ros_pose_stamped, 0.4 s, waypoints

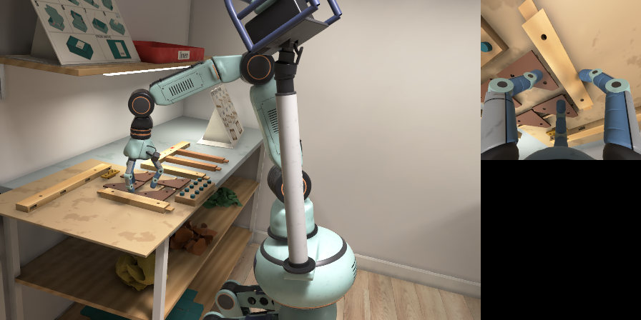R 408 178 70, -1 0 -100, 88 48 -1, 65, tips 0 -41 147, 35 20 147, -35 20 147. Base. Camera -146 1157 534, 23 -92 -31, -95 -28 12
pose: {position: {x: 0.4082, y: 0.1778, z: 0.0704}, orientation: {x: -0.512, y: -0.859, z: 0.001, w: 0.003}}
gripper: {position: 0.0650}
thumb: {thumb_x: 0.0000, thumb_y: -0.0407, thumb_z: 0.1465}
index: {index_x: 0.0352, index_y: 0.0202, index_z: 0.1469}
middle: {middle_x: -0.0348, middle_y: 0.0203, middle_z: 0.1466}
base: {forward: 0.0000, left: 0.0000, turn_left: 0.000}

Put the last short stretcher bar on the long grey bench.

pose: {position: {x: 0.4126, y: 0.1838, z: 0.0356}, orientation: {x: -0.512, y: -0.859, z: 0.000, w: 0.002}}
thumb: {thumb_x: 0.0000, thumb_y: -0.0403, thumb_z: 0.1466}
index: {index_x: 0.0355, index_y: 0.0204, index_z: 0.1469}
middle: {middle_x: -0.0350, middle_y: 0.0206, middle_z: 0.1466}
